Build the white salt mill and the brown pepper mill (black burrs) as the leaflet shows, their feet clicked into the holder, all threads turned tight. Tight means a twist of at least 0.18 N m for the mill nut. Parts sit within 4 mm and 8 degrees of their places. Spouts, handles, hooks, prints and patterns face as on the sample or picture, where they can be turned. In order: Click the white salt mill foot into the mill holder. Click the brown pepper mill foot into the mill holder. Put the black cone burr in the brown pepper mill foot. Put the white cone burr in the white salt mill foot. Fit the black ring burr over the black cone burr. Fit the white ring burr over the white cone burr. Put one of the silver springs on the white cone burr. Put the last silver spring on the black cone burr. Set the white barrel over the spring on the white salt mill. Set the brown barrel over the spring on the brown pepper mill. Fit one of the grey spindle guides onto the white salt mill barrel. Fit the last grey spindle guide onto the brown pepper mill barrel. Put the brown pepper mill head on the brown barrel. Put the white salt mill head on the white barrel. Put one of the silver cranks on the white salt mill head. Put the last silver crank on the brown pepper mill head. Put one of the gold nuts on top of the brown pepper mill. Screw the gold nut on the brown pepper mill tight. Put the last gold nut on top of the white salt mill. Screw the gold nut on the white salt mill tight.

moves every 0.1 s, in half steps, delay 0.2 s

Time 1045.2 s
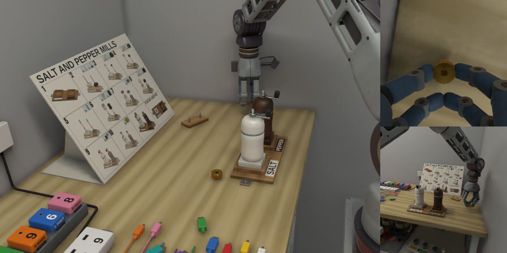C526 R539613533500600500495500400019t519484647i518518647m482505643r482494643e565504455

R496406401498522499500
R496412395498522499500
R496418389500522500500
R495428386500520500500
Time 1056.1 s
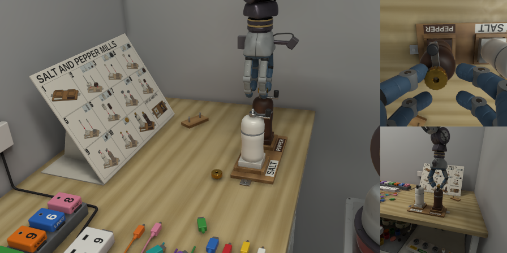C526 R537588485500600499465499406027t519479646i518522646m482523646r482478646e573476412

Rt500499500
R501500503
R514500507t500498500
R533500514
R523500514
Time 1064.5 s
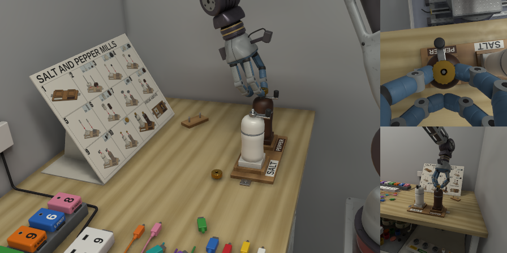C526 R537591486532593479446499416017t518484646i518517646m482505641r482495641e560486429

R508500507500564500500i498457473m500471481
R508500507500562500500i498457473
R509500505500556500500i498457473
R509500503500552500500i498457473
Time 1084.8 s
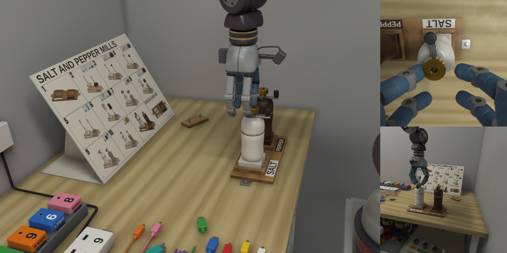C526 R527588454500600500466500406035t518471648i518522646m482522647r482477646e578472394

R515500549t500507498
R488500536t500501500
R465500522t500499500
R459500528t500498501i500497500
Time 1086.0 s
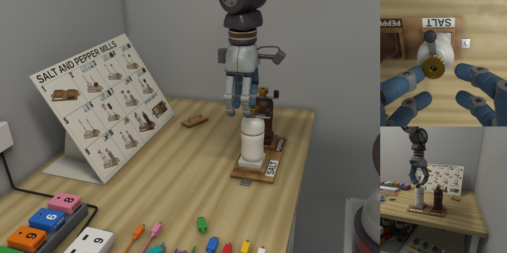C526 R527588453500600500466500406036t518470648i518521647m482522647r482477646e578472394

R485502537t501509498
R487500527t500507498
Rt500502499
Rt499498500
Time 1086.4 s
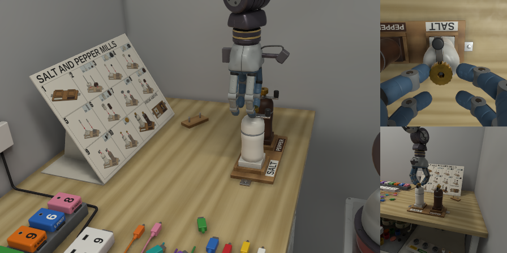C526 R526588457500600499466499406027t519480646i518523646m482522647r482477646e576473396

hold
R499502497498484493500
R496506492497456484500
R493508489496432475500
R496506486498424474500
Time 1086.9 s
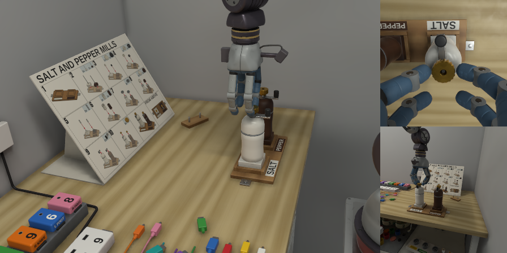C526 R526588457503600499473500404029t518478646i518523646m482522647r482477646e574473398

R498506487503424473500
R501506485505424472500
R501506485509424474500
R505502485512424477500
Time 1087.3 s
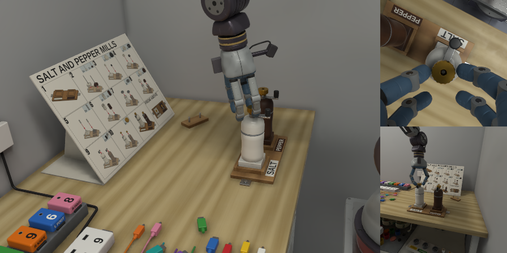C526 R526590454520598505525500403029t518478646i518523646m482522647r482477646e569474398

R506502487512440483500t500502500i500497500m500497500r500503500
R502502494508468490500t500506500i500493500m500493500r500507500
R500502500t500509500i500490500m500490500r500510500
R500502500t500503501i500498500m500498500r500502500
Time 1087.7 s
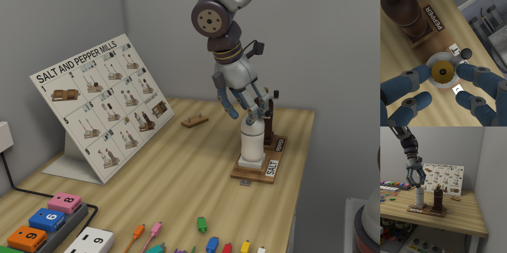C526 R527590452528593524566499425027t518479646i518522646m482521647r482478646e570473394

Rt500509495i500483492m500485493r500515493
Rt500521488i500467481m500472483r500528483
Rt500529482i500457472m500463474r500537474
Rt500528484i500459474m500473481r500527482
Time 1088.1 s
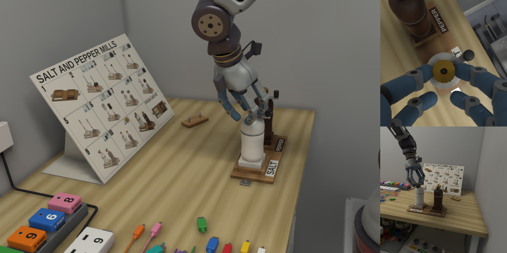C526 R527591452529593525567499426021t518482646i518519646m482510644r482490644e570473394

Rt501530485i500457474m500472482r500528483
Rt501529485
hold
hold
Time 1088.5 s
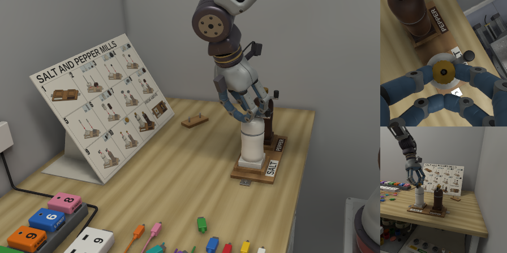C526 R527591453528593525567499426018t518484645i518518646m482505641r482495641e570473394

hold
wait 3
R497500501500514500500
R496500507500538500500
R492500510500556500500
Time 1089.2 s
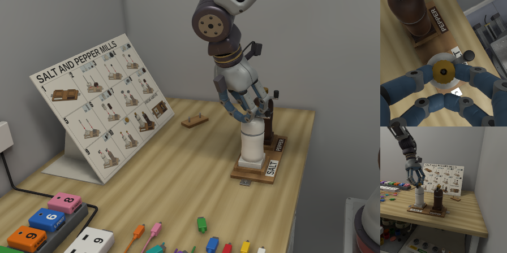C526 R527591452529593524565499424018t518483645i518517646m482505641r482495641e569473395

R494500511500564500500
R496498511500564500500
R495500513500564500500
R497500514500564500500
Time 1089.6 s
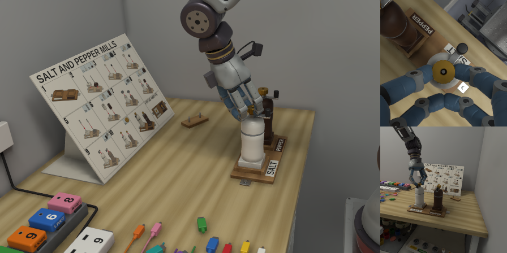C526 R526591454536593510529499404018t518483645i518517646m482505641r482495641e563476401

R500500513500564500500
R500500513500564500500
R502500513500564500500
R504500512500564500500
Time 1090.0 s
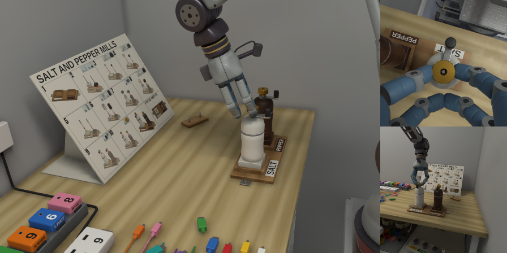C526 R526591456537593493485499401019t518483645i518518646m482505641r482495641e560478408

R504498512500564500500
R505500510501564498500
R507500511500564500500
R509500510500564500500
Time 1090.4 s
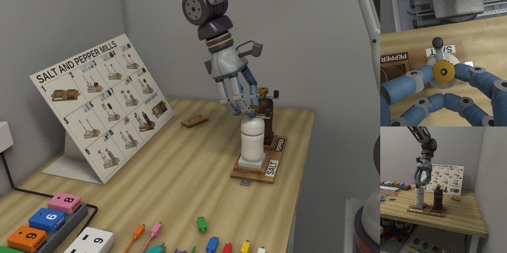C526 R527591459530592476439499421019t518483645i518518646m482505641r482495641e560480414

R513500506500564500500
R514500503501560498500
R513500500500556500500
R513500500500552500500
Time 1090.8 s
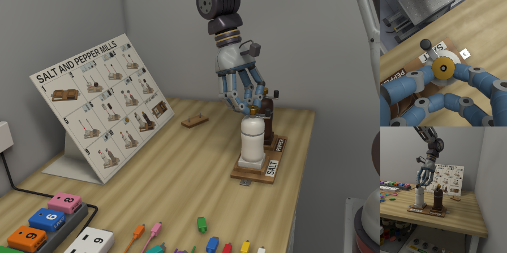C526 R528591460519593467414500449017t517484645i518517646m482505641r482495641e563480417

R510500501500550500500
R508500501500540500500
R504500499500522500500
hold
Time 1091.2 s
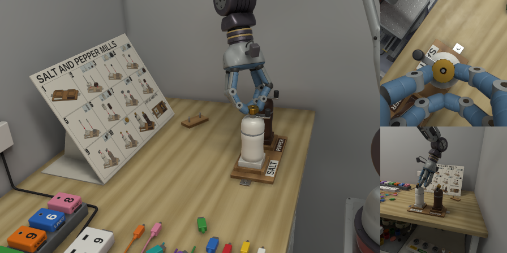C526 R530591460507593463402500480017t517484645i518517646m482505641r482495641e566479417

Ri499458472r500528481
hold
Rt501515494i500476489m500484492r500515492
Rt499500500i500499500m500499500r500501500
Rt500499500i500501500m500501500r500499500
hold
Rt501500499m500500499r500500499
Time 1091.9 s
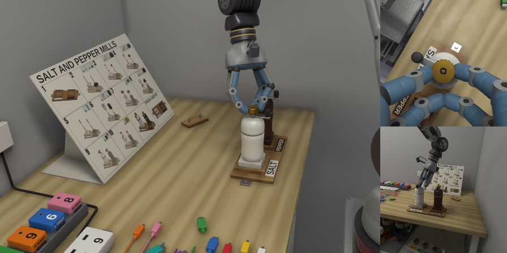C526 R530590460506593463401500483020t517483646i518518647m482506642r482494642e567479417

Rt501500500i500500499
Rt500496500i500504500m500504501r500496501
Rt501493501i500506500m500512503r500488503
Rt501492501i500506500m500514504r500486504
Rt501496501i500503500m500512503r500487503
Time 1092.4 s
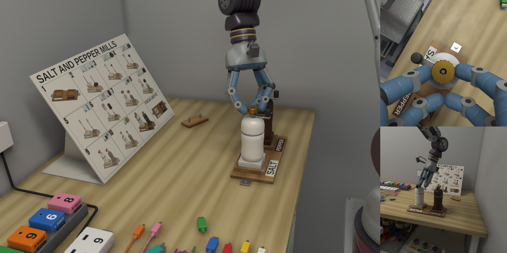C526 R530591460506593463401500483028t518478646i518522647m482511643r482490643e567479417

Rt500500501m500508502r500492502
Rt500502500
Rr500497501
hold
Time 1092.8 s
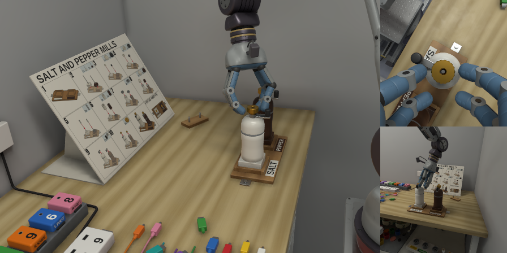C526 R530591460506593463401500483034t518475647i518525646m482523646r482477646e567479417

Rm500501500
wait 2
R501476503502494501500
R503450503506486502500
R508430507515468505500
R513428511523452508500
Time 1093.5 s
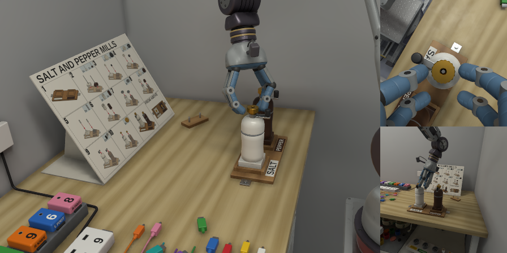C526 R530588461507593464402499481034t518476646i518525646m482524646r482476647e568478414

R518430515526442511500
R520436515527440513500
R521438518524440517500
R525438519521442518500
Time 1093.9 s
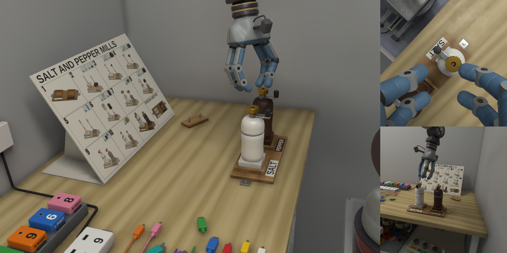C526 R533574464510598481414499449034t518476646i518525646m482524646r482476647e575473401

R525452521518452517500
R522468516513466511500
R511486510506482506500
hold
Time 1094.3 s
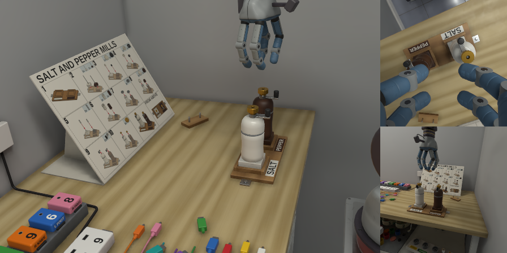C526 R538562468501600499440500420034t518476646i518525646m482524646r482476647e583471391

hold
hold
hold
hold
